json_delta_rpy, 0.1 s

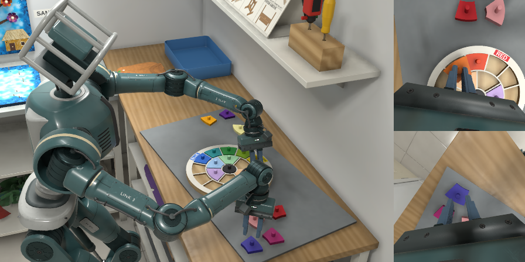R 566 -217 67, -5 -11 -99, -94 34 1, 28. L 628 84 81, 11 -31 -94, -98 -19 -5, 11. Base. Camera 322 -1343 1179, 5 83 -55, 100 -6 1

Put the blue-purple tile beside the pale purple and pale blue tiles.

{"right": {"position": {"x": 0.2, "y": -1.1, "z": -1.8}}, "left": {"position": {"x": 0.4, "y": -0.4, "z": -1.7}, "rotation": {"roll": 0.0, "pitch": 0.0, "yaw": -0.3}, "grip": 0.00}}
